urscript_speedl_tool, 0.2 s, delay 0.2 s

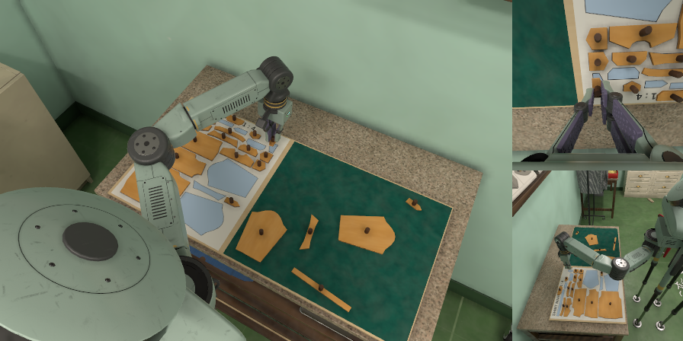R 37 971 767, 0 100 0, -85 0 53, 11. Base. Camera 1042, -1 84 55, 100 2 0

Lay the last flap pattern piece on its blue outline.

speedl(in_tool([0.000, 0.000, 0.062, 0.00, 0.00, 0.00]), a=5)
rq_move(255)
set_base([0.000, 0.000, 0.00])
